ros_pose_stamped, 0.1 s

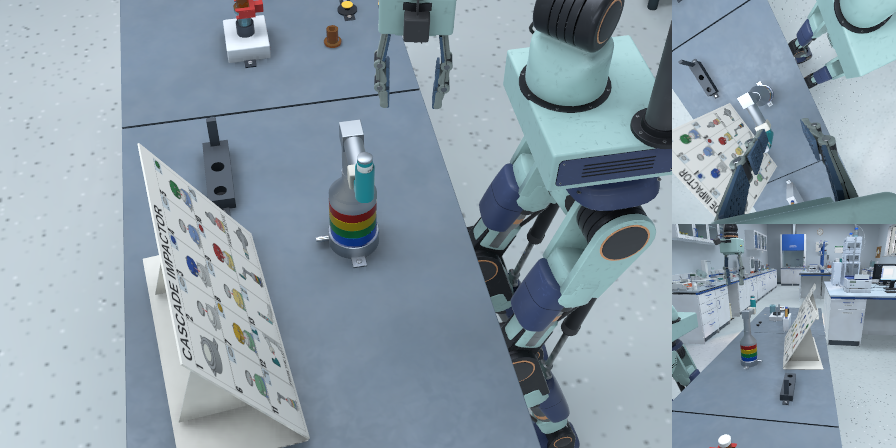R 325 163 1195, 1 -4 -100, -98 20 -2, 60. Base. Camera 552 1170 2068, -7 -66 -74, -99 15 -3
pose: {position: {x: 0.3249, y: 0.1632, z: 1.1947}, orientation: {x: 0.632, y: -0.774, z: 0.021, w: 0.009}}
gripper: {position: 0.0596}
base: {forward: 0.0000, left: 0.0000, turn_left: 0.000}

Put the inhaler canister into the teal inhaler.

pose: {position: {x: 0.3202, y: 0.1614, z: 1.1957}, orientation: {x: 0.633, y: -0.774, z: 0.019, w: 0.013}}
base: {forward: -0.0001, left: 0.0002, turn_left: 0.000}
